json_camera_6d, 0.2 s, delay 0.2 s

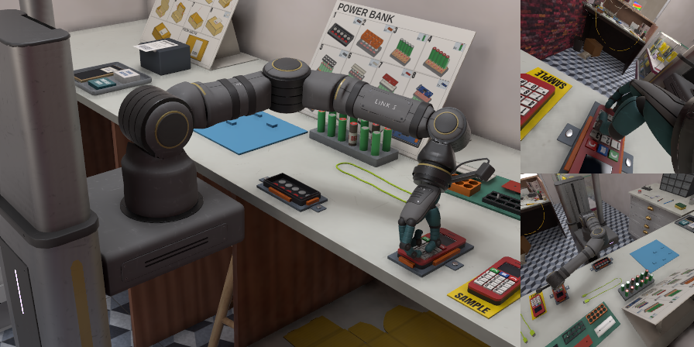R 267 135 1139, 16 97 19, -83 24 -50, 4, tips 15 27 91, 15 51 92, 6 37 62. Base. Camera 640, 0 -90 -44
{"arm": {"position": [0.267, 0.135, 1.139], "rotation": [0.528, 0.074, -0.846, -0.833, 0.238, -0.500], "gripper": 0.004, "thumb": [0.015, 0.027, 0.091], "index": [0.015, 0.051, 0.092], "middle": [0.006, 0.037, 0.062]}, "base": [0.000, 0.000, 0.000]}

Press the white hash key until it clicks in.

{"arm": {"position": [0.267, 0.135, 1.139], "rotation": [0.533, 0.105, -0.840, -0.833, 0.239, -0.499], "gripper": 0.000, "thumb": [0.014, 0.031, 0.090], "index": [0.015, 0.046, 0.091], "middle": [0.006, 0.037, 0.062]}, "base": [0.000, 0.000, 0.000]}
